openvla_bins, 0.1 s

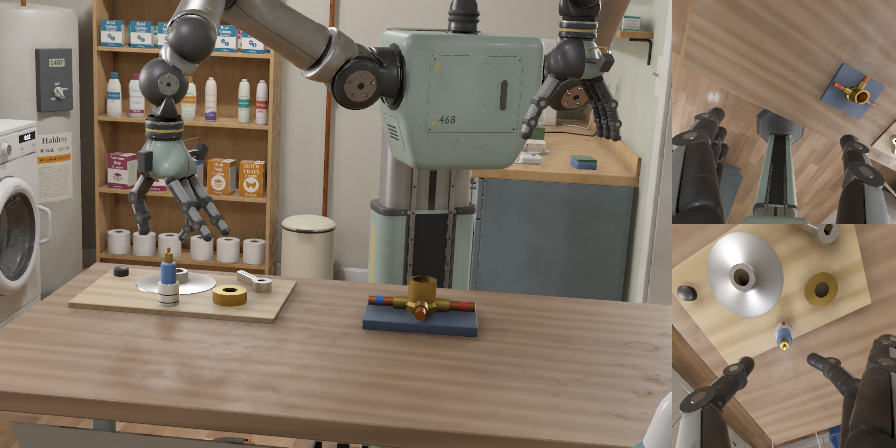R -272 8 1599, -3 97 23, 87 13 -47, 61, tips 0 -44 145, 23 99 132, 0 34 146, -23 99 132. L 382 -154 1638, -4 97 23, -96 3 -27, 126, tips 0 76 145, 23 -74 147, 0 -74 147, -23 -74 147. Base. Camera 1393, 4 -97 -22

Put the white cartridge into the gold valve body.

128 129 128 128 128 128 99 128 131 128 128 128 128 128 128 128 128 128 128 128 128 128 128 128 128 255 128 128 128 128 128 128 128 128 128 128 128 128 128 128 128
